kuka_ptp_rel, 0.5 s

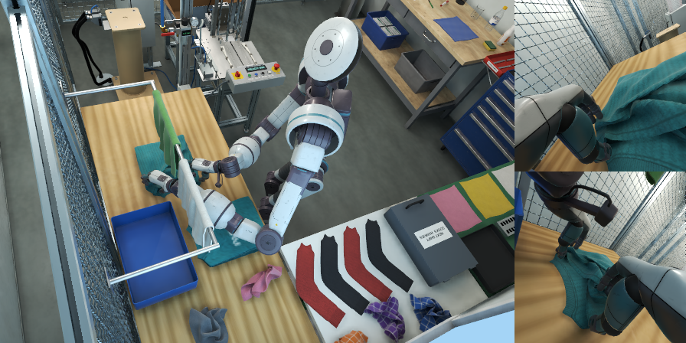R joints 33 -3 -68 101 -36 -99 71, 503 236 44, 27 -5 -96, 94 -21 27, 56, tips 21 20 153, 30 96 155, 6 96 154. L joints 16 45 -12 106 40 -42 7, 666 357 46, 27 -7 -96, -93 25 -28, 56, tips 21 -20 153, 30 -96 155, 6 -96 154. Torso joints 539. Base. Camera 282 1227 1669, -4 -57 -82, -96 -20 19

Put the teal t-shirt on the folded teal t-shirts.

R: PTP_REL {A1 5.79, A2 -2.44, A3 0.32, A4 -2.23, A5 13.52, A6 -9.18, A7 5.67}
R: GRIP(56.3)
L: PTP_REL {A1 6.69, A2 3.13, A3 -4.32, A4 -0.64, A5 5.97, A6 -12.80, A7 -1.04}
L: GRIP(55.5)
